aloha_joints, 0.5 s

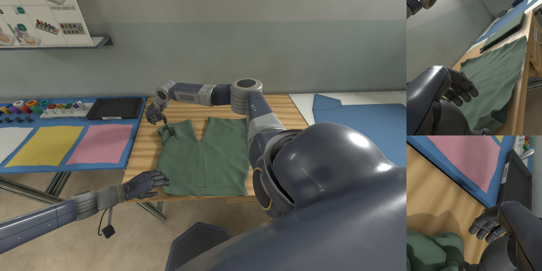R joints 28 80 -96 57 86 -47 -24, 660 -153 215, 9 -22 -97, 64 76 -11, 43, tips 15 18 124, 21 76 126, 4 76 125, -12 77 121, -28 79 109. L joints 35 84 -138 95 26 31 36, 351 -12 182, -4 -50 -86, 6 86 -50, 50, tips 15 -14 124, 21 -80 125, 4 -79 125, -12 -80 122, -28 -82 109. Torso joints 574. Base. Head -34 52. Camera 97 -43 769, 51 -35 -79, -56 -83 0
[0.603, 1.470, -2.401, 1.653, 0.457, 0.549, 0.622, 0.53, 0.015, -0.014, 0.124, 0.021, -0.080, 0.125, 0.004, -0.079, 0.125, -0.012, -0.080, 0.122, -0.028, -0.082, 0.109, 0.493, 1.404, -1.680, 1.003, 1.502, -0.823, -0.426, 0.45, 0.015, 0.018, 0.124, 0.021, 0.076, 0.126, 0.004, 0.076, 0.125, -0.012, 0.077, 0.121, -0.028, 0.079, 0.109, 0.574, 0.000, 0.000, 0.000, -0.600, 0.900]

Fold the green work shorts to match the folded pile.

[0.574, 1.413, -2.388, 1.628, 0.454, 0.509, 0.601, 0.53, 0.015, -0.014, 0.124, 0.021, -0.080, 0.125, 0.004, -0.080, 0.125, -0.012, -0.080, 0.122, -0.028, -0.082, 0.109, 0.410, 1.371, -1.698, 0.910, 1.470, -0.817, -0.493, 0.46, 0.015, 0.017, 0.124, 0.021, 0.077, 0.126, 0.004, 0.076, 0.126, -0.012, 0.077, 0.121, -0.028, 0.079, 0.109, 0.574, 0.000, 0.000, 0.000, -0.600, 0.900]
